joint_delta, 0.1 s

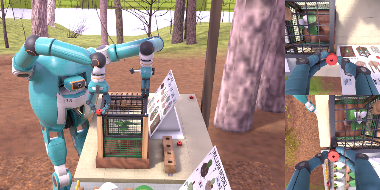R joints 136 33 -117 66 -42 79 167, 530 -32 301, 0 -1 -100, 52 85 -1, 19, tips 0 -18 145, 12 16 146, -12 21 147. L joints 104 74 -71 98 -72 99 -166, 465 259 301, 0 -1 -100, -82 57 0, 20, tips 0 18 145, 12 -18 146, -12 -19 146. Torso joints 472. Base. Camera 1767 -597 974, -77 50 -40, 53 85 2

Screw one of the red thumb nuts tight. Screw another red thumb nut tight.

R500500500499500501501486t500503499i500498500m500496499 L499500500500500500495486t500497499i500503500m500504499 B500500500
